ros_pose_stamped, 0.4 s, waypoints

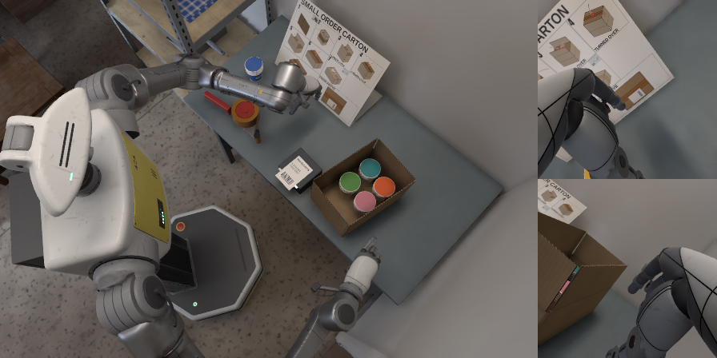R 626 -233 200, 40 34 -85, 65 55 53, 52, tips 11 4 134, 16 98 136, 7 47 80, -11 43 71. L 598 300 195, -19 -6 -98, -89 -42 20, 65, tips 10 4 134, 16 -107 136, 7 -47 80, -11 -44 71. Base. Camera 389 -329 1374, 1 32 -95, 96 -25 -7
right_pose: {position: {x: 0.6256, y: -0.2334, z: 0.2000}, orientation: {x: 0.404, y: 0.873, z: 0.248, w: 0.113}}
right_gripper: {position: 0.0524}
right_thumb: {thumb_x: 0.0110, thumb_y: 0.0040, thumb_z: 0.1338}
right_index: {index_x: 0.0158, index_y: 0.0983, index_z: 0.1356}
right_middle: {middle_x: 0.0068, middle_y: 0.0468, middle_z: 0.0798}
right_ring: {ring_x: -0.0106, ring_y: 0.0431, ring_z: 0.0714}
left_pose: {position: {x: 0.5976, y: 0.2998, z: 0.1952}, orientation: {x: 0.839, y: -0.534, z: -0.066, w: 0.080}}
left_gripper: {position: 0.0651}
left_thumb: {thumb_x: 0.0096, thumb_y: 0.0043, thumb_z: 0.1338}
left_index: {index_x: 0.0162, index_y: -0.1071, index_z: 0.1358}
left_middle: {middle_x: 0.0068, middle_y: -0.0469, middle_z: 0.0798}
left_ring: {ring_x: -0.0107, ring_y: -0.0435, ring_z: 0.0713}
base: {forward: 0.0000, left: 0.0000, turn_left: 0.000}

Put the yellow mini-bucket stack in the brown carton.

right_pose: {position: {x: 0.6256, y: -0.2327, z: 0.2002}, orientation: {x: 0.405, y: 0.873, z: 0.248, w: 0.114}}
right_gripper: {position: 0.0521}
right_thumb: {thumb_x: 0.0112, thumb_y: 0.0043, thumb_z: 0.1338}
right_middle: {middle_x: 0.0068, middle_y: 0.0468, middle_z: 0.0792}
right_ring: {ring_x: -0.0106, ring_y: 0.0436, ring_z: 0.0706}
left_pose: {position: {x: 0.5493, y: 0.4388, z: 0.1331}, orientation: {x: 0.881, y: -0.455, z: -0.079, w: 0.100}}
left_thumb: {thumb_x: 0.0099, thumb_y: 0.0041, thumb_z: 0.1338}
left_middle: {middle_x: 0.0069, middle_y: -0.0472, middle_z: 0.0793}
left_ring: {ring_x: -0.0107, ring_y: -0.0434, ring_z: 0.0709}
base: {forward: -0.0001, left: -0.0001, turn_left: 0.000}
